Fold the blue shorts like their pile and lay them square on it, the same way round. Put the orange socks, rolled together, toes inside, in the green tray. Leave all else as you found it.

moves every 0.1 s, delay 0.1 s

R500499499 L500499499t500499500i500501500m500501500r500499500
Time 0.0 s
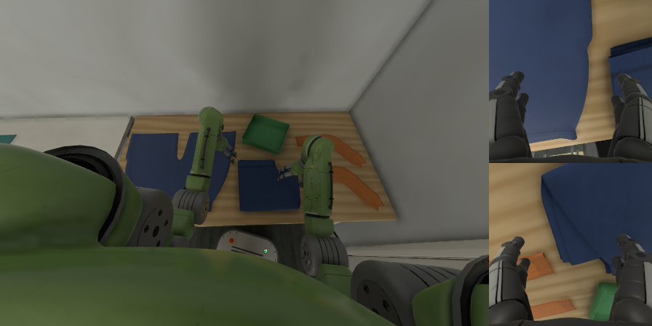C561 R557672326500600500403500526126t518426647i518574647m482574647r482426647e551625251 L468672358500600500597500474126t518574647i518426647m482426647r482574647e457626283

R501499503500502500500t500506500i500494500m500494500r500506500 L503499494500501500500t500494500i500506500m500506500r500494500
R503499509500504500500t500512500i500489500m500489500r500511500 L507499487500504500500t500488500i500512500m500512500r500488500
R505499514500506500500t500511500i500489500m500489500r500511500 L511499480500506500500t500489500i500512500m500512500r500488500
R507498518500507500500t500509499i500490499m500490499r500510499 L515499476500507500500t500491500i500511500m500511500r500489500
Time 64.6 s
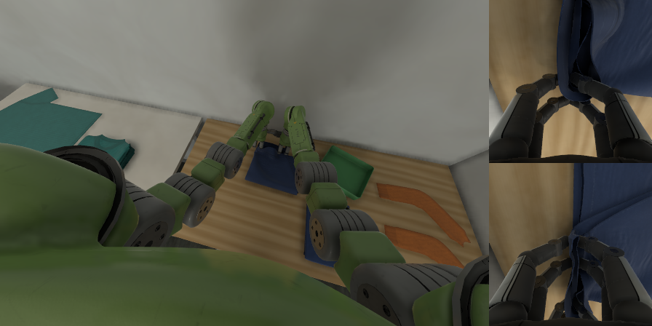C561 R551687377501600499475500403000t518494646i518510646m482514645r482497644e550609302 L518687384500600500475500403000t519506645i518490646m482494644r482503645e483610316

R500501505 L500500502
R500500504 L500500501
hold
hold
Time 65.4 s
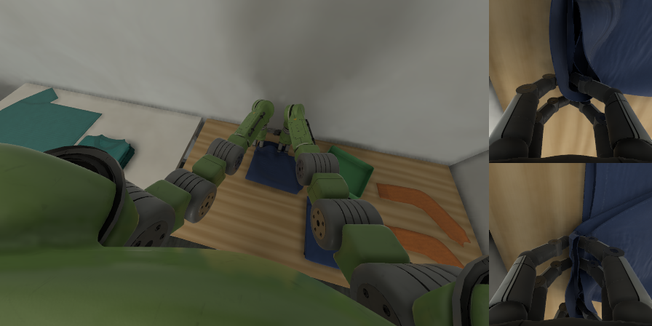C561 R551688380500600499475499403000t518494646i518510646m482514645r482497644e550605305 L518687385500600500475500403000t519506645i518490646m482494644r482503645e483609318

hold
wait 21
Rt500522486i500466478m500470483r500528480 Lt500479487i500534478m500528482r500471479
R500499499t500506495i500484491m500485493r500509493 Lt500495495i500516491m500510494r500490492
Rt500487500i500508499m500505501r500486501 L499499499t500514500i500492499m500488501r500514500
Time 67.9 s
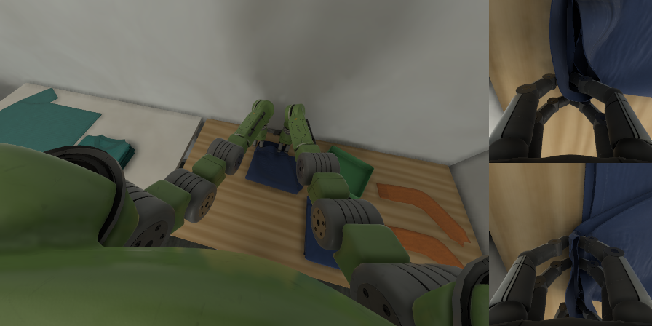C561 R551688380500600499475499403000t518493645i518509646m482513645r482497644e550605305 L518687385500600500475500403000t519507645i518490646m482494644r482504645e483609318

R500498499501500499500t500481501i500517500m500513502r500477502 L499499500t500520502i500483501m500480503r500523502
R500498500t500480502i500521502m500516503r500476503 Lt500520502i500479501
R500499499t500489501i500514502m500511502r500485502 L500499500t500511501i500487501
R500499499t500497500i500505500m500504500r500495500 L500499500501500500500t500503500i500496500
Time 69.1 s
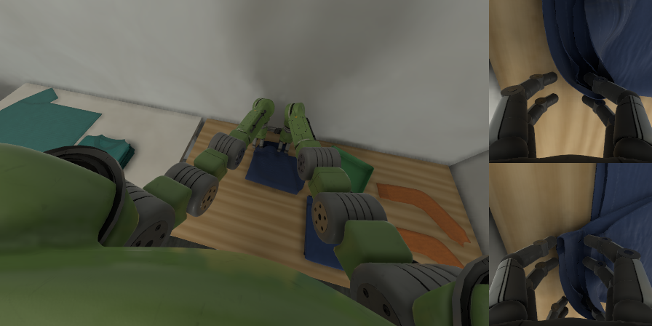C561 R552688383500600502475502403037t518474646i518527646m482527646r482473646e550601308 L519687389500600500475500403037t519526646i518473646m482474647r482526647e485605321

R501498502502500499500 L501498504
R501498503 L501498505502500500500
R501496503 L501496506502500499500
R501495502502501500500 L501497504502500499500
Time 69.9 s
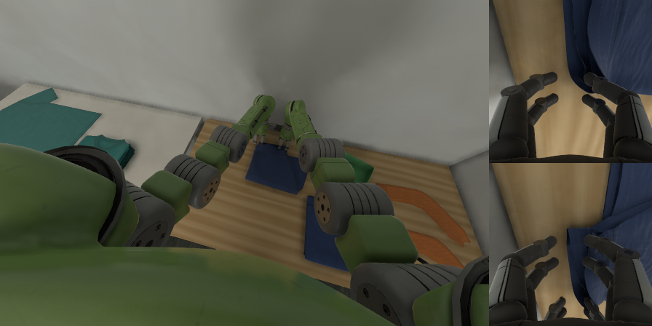C561 R553686387502600506475506403037t518474646i518527646m482527646r482473646e550598310 L520686394501600505475505403037t519526646i518473646m482474647r482526647e485603323

R500489497501500500500 L500489500502500500500
R500487498502500500500 L500488500502500500500
R500487497 L500488499
R500485496 L499486498e499503498
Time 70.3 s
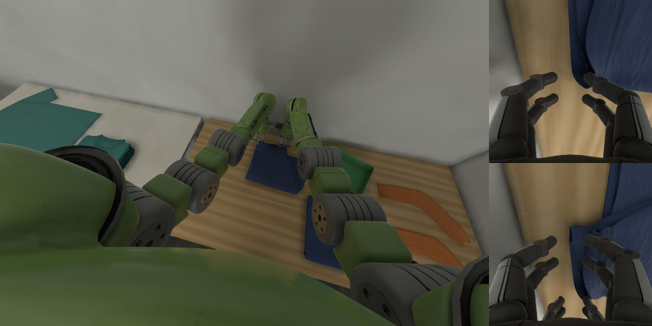C561 R553681388502600508475508403037t518474646i518527646m482527646r482473646e550602307 L520681395502600507475507403037t519526646i518473646m482474647r482526647e485603322

R500484495e500501499 L499485495e498504497
R499484491499501500500 L498484493
R499481489 L498481491
R499481486499500500500 L497481488499500500500
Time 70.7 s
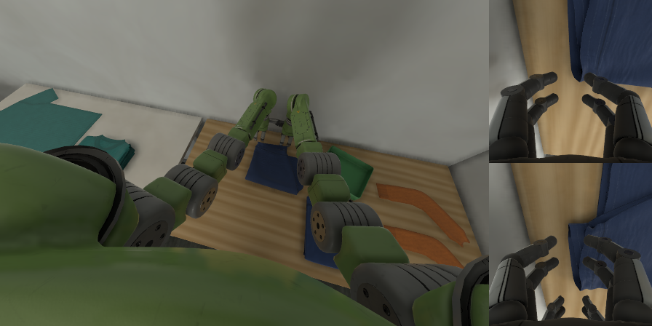C561 R553675385502600507475508404037t518474646i518527646m482527646r482473646e550605303 L520675393502600507475507403037t519526646i518473646m482474647r482526647e484607319

R499480486 L497481488
R499487490499500500500 L498487492
R500496496 L499495497499500501500
hold
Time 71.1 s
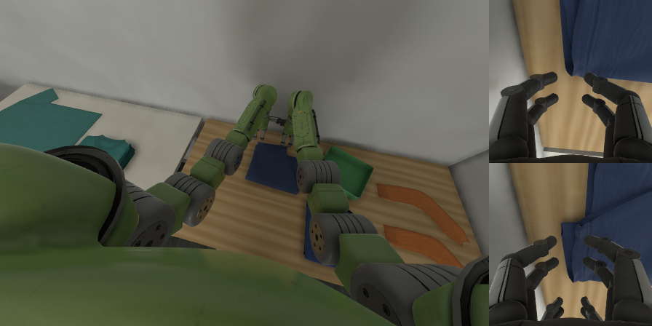C561 R553670382502600507475507403037t518474646i518527646m482527646r482473646e550607300 L519670391502600506475507403037t519526646i518473646m482474647r482526647e483607317

hold
hold
hold
L499498497
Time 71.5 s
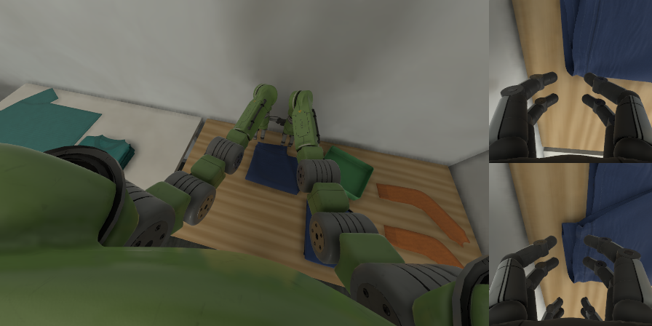C561 R553670381502600506475506403037t518474646i518527646m482527646r482473646e550607300 L519670390501600506475506403037t519526646i518473646m482474647r482526647e483607317

R500498497 L499498497
hold
R500499499
hold
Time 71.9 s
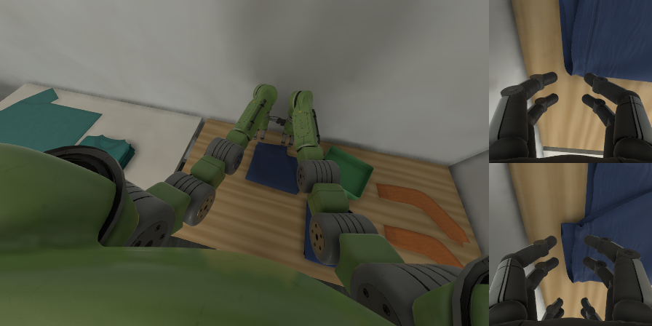C561 R553670381502600506475506403037t518474646i518527646m482527646r482473646e550607300 L519670390501600506475506403037t519526646i518473646m482474647r482526647e483607317

hold
R502498489t500494500i500506500m500506500r500494500 L499498492t500506500i500494501m500494500r500506500
R505497480t500491500i500509500m500509500r500491500 L497497484t500509500i500491501m500491500r500509500
R508497471 L495497477501501499500i500492500
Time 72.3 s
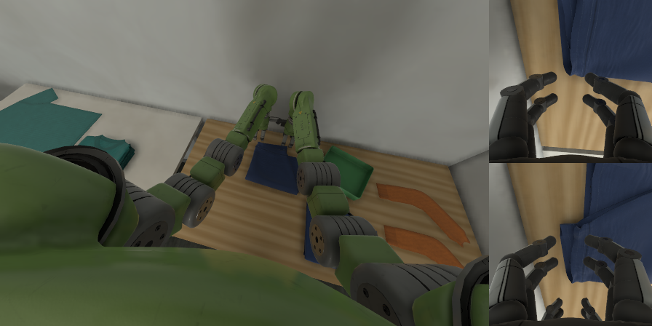C561 R554669377502600506475507403047t518469647i518531646m482531646r482469646e551610295 L518669387501600506475506403046t519531647i518469647m482469647r482531647e482609314

R509497467 L495496474
R509498463500501500500 L494498470
R508499461 L494499468500501500500
R507500460500501500500 L493500467
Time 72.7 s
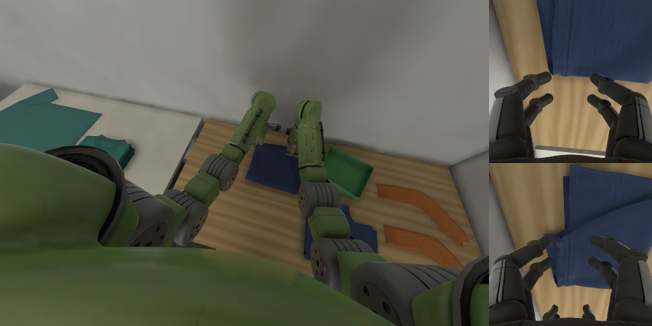C561 R558668363502600507474508404055t518465646i518535646m482535646r482465646e552618282 L516669376502600507474508404054t519535646i518465646m482465647r482535647e478616304

R506500459500501500500 L493499465500501500500
R503501457500501500500 L492500462501501500500
R501503456500501500500 L491502460501501500500
R500505454500501500500 L491505457500501500500
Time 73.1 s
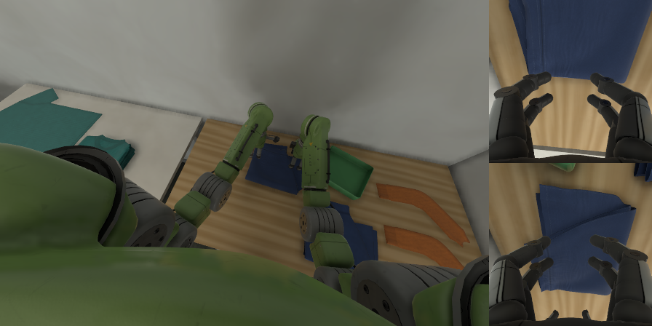C561 R559669346502600509472509404055t518465646i518535646m482535646r482465646e552625265 L513669360503600509472510404054t519535646i518465646m482465647r482535647e472622289

R499508454500501500500 L491508456500501500500
R498511457500501500500 L492511459500501500500
R498513463500501500500 L493513465500502500500
R498517473 L495517475
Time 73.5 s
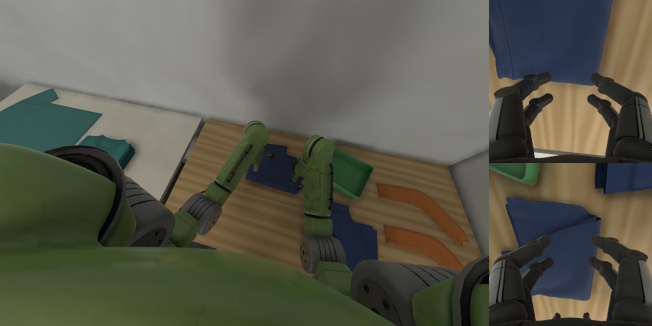C561 R559673328502599510471510405055t518465646i518535646m482535646r482465646e550629248 L510673344503599510471511405054t519535646i518465646m482465647r482535647e464626276

R498520483499501500500 L496520485
R498523491 L497522492
R499523494 L498522495
R499514496 L499514497
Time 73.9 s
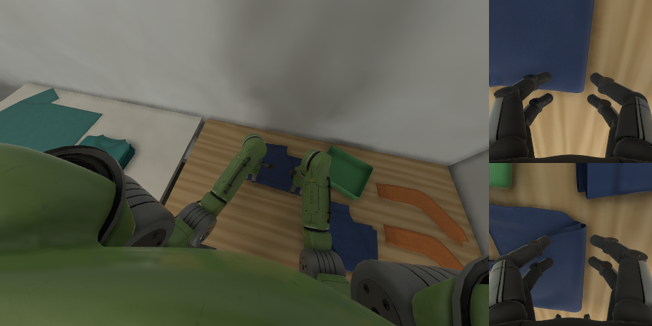C561 R559682323502600509470509405055t518465646i518535646m482535646r482465646e550632242 L508682339503600509470510405054t519535646i518465646m482465647r482535647e461629271

R499504498 L500504498
hold
hold
hold
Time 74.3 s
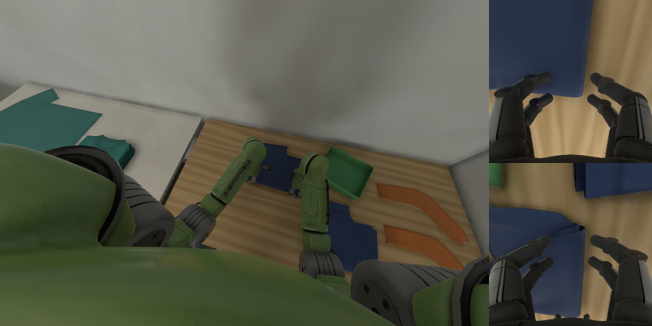C561 R558683323502600509470509405055t518465646i518535646m482535646r482465646e550633241 L508683339503599510470510405054t519535646i518465646m482465647r482535647e461630271

hold
R500500500 L500500500
R500500501 L500501501
Re499492499
hold
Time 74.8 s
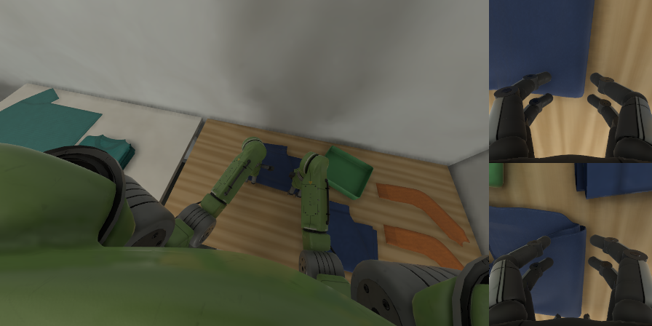C561 R558684323502600509470509405055t518465646i518535646m482535646r482465646e550632242 L508684339503600509470510405054t519535646i518465646m482465647r482535647e461630271

hold
hold
R498502499 L499502498
R496506498 L499506497
R495509498 L499508497500500501500
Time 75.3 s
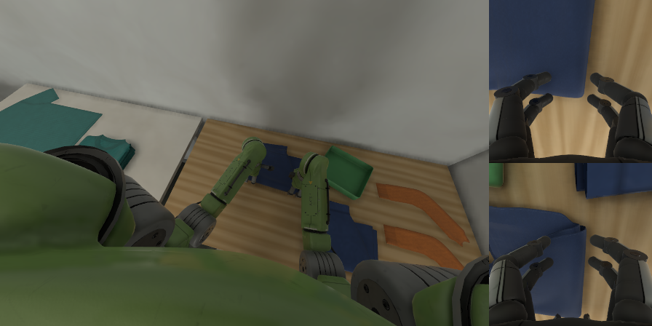C561 R558684323502600509470509405055t518465646i518535646m482535646r482465646e550632241 L508685339503600509470510405054t519535646i518465646m482465647r482535647e461630271

R495509498501500500500 L498509497
R497508498 L499509497
R498508498 L499508498
R499507499 L499507499501500500500
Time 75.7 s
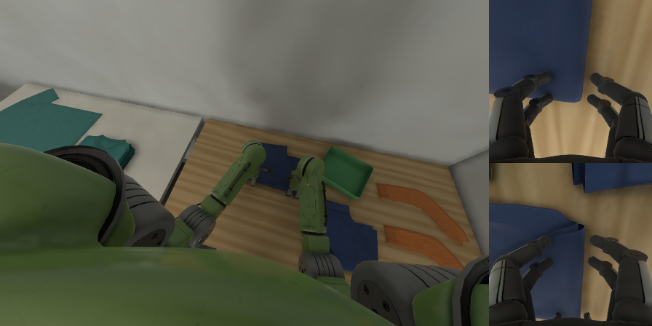C561 R557688323502599510470510405055t518465646i518535646m482535646r482465646e550633240 L508689338502600509470510405054t519535646i518465646m482465647r482535647e461631270

R500507499 L499507500
R500506499 L500506499
R499505499 L500504499
R499504500 L500504499
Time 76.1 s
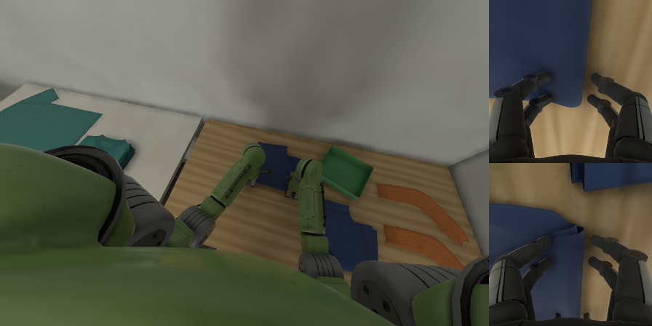C561 R556691323502599510470510405055t518465646i518535646m482535646r482465646e550634240 L508692338502599510470510405054t519535646i518465646m482465647r482535647e461632270

R500503500 L499504500
R500502499
R500502499 L500502499
Li500499501
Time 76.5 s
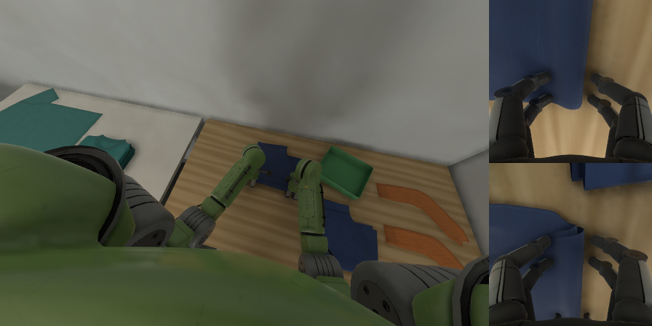C561 R556693323502599510470510405055t518465646i518535646m482535646r482465646e550634240 L508693338502599510470511405054t519535646i518465646m482465647r482535647e461632270

Lm500499500
Ri500500501r500500501
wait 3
Lm500499500
R500501500t500505500i500495500m500495500r500505500 L500501500t500495500i500505500m500505500r500495500
R500501501 L500501501
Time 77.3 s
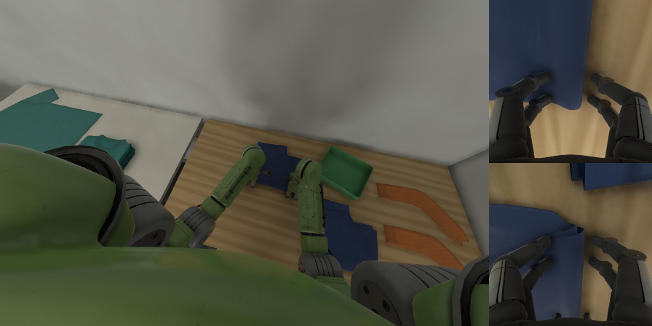C561 R557693323502599510470511405054t518465646i518535647m482535646r482465647e550634240 L508693338502599511470511405054t519535646i518465647m482465646r482535647e461632270

R501501502t500505500i500495500r500505500 L500501502t500495500i500505500r500495500
R501501502t500505500i500495500m500495500r500505500 L501501502t500495500i500505500m500505500r500495500
R500501501t500505500i500495500r500505500 L501501501t500495500i500505500m500505500r500495500
R500501501t500505500i500495500m500495500r500505500 L500501501t500495500i500505500m500504500r500495500
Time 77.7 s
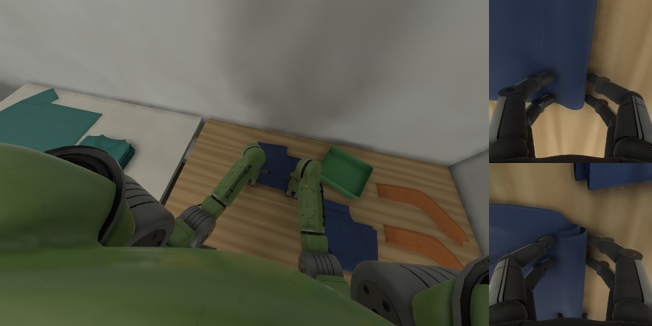C561 R557693324502599511470511405042t518471647i518529647m482529646r482470647e550634241 L508692339502599511470511405041t519528647i518471646m482471646r482529647e461632271

R501501501t500505500i500495500m500496500r500505500 L500502501t500495500i500505500m500504500r500495500
R501501501t500505500i500495500m500495500r500505500 L500502501t500495500i500505500m500504500r500494500
R501501502t500505500i500495500r500505500 L500501502t500495500i500505500m500504500r500494500
R501501502t500505500i500494500m500495500r500505500 L501501502t500495500i500505500m500504500r500494500
